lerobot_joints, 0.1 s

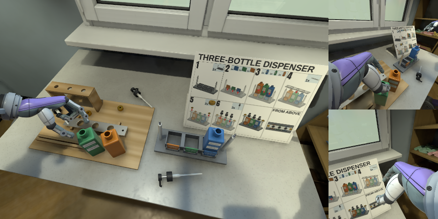R joints 27 21 52 122 44 -94 30, 408 -449 243, 45 45 -77, 71 -70 0, 31, tips 15 15 124, 15 78 125, 6 43 74, -10 40 66. L joints 4 63 14 112 107 -65 -12, 354 269 181, -29 -52 -81, -87 49 0, 24, tips 15 -19 125, 15 -74 125, 7 -43 74, -10 -40 66. Torso joints 456. Base. Head 3 54. Camera 148 4 572, 58 3 -81, 5 -100 0
{"right_j1.pos": 26.6, "right_j2.pos": 21.0, "right_j3.pos": 52.3, "right_j4.pos": 122.2, "right_j5.pos": 44.5, "right_j6.pos": -94.3, "right_j7.pos": 30.1, "right_grip.pos": 32, "right_thumb_x.pos": 14.7, "right_thumb_y.pos": 15.0, "right_thumb_z.pos": 124.2, "right_index_x.pos": 15.2, "right_index_y.pos": 77.8, "right_index_z.pos": 125.3, "right_middle_x.pos": 6.3, "right_middle_y.pos": 43.5, "right_middle_z.pos": 73.9, "right_ring_x.pos": -10.0, "right_ring_y.pos": 40.3, "right_ring_z.pos": 65.8, "left_j1.pos": 3.7, "left_j2.pos": 62.9, "left_j3.pos": 14.2, "left_j4.pos": 112.4, "left_j5.pos": 106.6, "left_j6.pos": -65.2, "left_j7.pos": -11.6, "left_grip.pos": 25, "left_thumb_x.pos": 15.0, "left_thumb_y.pos": -19.4, "left_thumb_z.pos": 124.5, "left_index_x.pos": 15.0, "left_index_y.pos": -73.8, "left_index_z.pos": 125.1, "left_middle_x.pos": 6.6, "left_middle_y.pos": -43.3, "left_middle_z.pos": 74.2, "left_ring_x.pos": -9.9, "left_ring_y.pos": -40.4, "left_ring_z.pos": 65.6, "t1.pos": 456.2, "forward.pos": 0.0, "left.pos": 0.0, "turn_left.pos": 0.0, "pan.pos": 2.9, "tilt.pos": 54.3}

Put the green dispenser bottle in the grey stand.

{"right_j1.pos": 26.6, "right_j2.pos": 21.0, "right_j3.pos": 52.2, "right_j4.pos": 122.2, "right_j5.pos": 44.4, "right_j6.pos": -94.3, "right_j7.pos": 30.1, "right_grip.pos": 32, "right_thumb_x.pos": 14.8, "right_thumb_y.pos": 15.0, "right_thumb_z.pos": 124.2, "right_index_x.pos": 15.2, "right_index_y.pos": 77.8, "right_index_z.pos": 125.2, "right_middle_x.pos": 6.3, "right_middle_y.pos": 43.4, "right_middle_z.pos": 73.6, "right_ring_x.pos": -10.0, "right_ring_y.pos": 40.3, "right_ring_z.pos": 65.9, "left_j1.pos": 2.8, "left_j2.pos": 62.6, "left_j3.pos": 15.4, "left_j4.pos": 112.0, "left_j5.pos": 106.6, "left_j6.pos": -65.4, "left_j7.pos": -12.0, "left_grip.pos": 25, "left_thumb_x.pos": 15.1, "left_thumb_y.pos": -19.2, "left_thumb_z.pos": 124.5, "left_index_x.pos": 15.0, "left_index_y.pos": -73.8, "left_index_z.pos": 125.1, "left_middle_x.pos": 6.6, "left_middle_y.pos": -43.4, "left_middle_z.pos": 74.3, "left_ring_x.pos": -9.9, "left_ring_y.pos": -40.7, "left_ring_z.pos": 65.6, "t1.pos": 456.2, "forward.pos": -0.2, "left.pos": 0.3, "turn_left.pos": 0.0, "pan.pos": 2.8, "tilt.pos": 54.2}
